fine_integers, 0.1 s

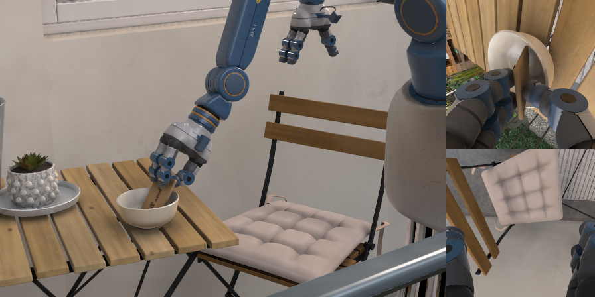R 495 57 956, 0 0 -100, 0 100 0, 115, tips 0 -72 116, 15 70 117, -15 70 117. L 339 554 788, -1 66 -75, -1 -75 -66, 3, tips 0 13 116, 15 -13 120, -15 -13 120. Camera -843 1237 1261, 79 -54 -29, -57 -82 -2
49483,5739,95567,-3,-31408,2,11460,0,-7163,11576,1524,7044,11744,-1525,7044,11744,33946,55424,78770,-24191,71,215,344,0,1310,11560,1517,-1317,11995,-1526,-1271,12020

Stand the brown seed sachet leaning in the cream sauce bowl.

49483,5734,95569,-2,-31413,1,11460,0,-7162,11576,1524,7043,11744,-1525,7043,11744,33954,55113,79033,-24188,76,215,888,0,1510,11460,1517,-1717,11795,-1526,-1771,11920
